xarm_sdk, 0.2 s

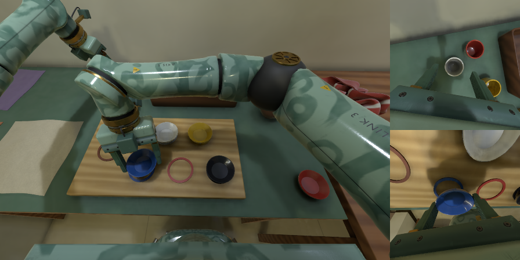R 340 139 67, -33 -8 -94, 26 -97 -1, 77. L 728 342 96, 34 -16 -93, -43 -90 0, 72. Base. Head 0 56. Camera 192 0 438, 56 0 -83, 0 -100 0
right.set_servo_cartesian([339.6, 138.6, 66.7, -179.3, 20.0, 15.1])
right.set_gripper_position(592)
left.set_servo_cartesian([728.1, 342.4, 96.4, -179.7, -22.2, -25.9])
left.set_gripper_position(555)
base.move(0.0, 0.0, 0.0)
head.move(0.0, 56.1)

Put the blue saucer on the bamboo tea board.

right.set_servo_cartesian([339.2, 142.8, 62.2, -179.2, 20.0, 15.1])
right.set_gripper_position(566)
left.set_servo_cartesian([728.0, 342.2, 96.5, -179.7, -22.2, -25.9])
base.move(0.2, 0.0, 0.0)
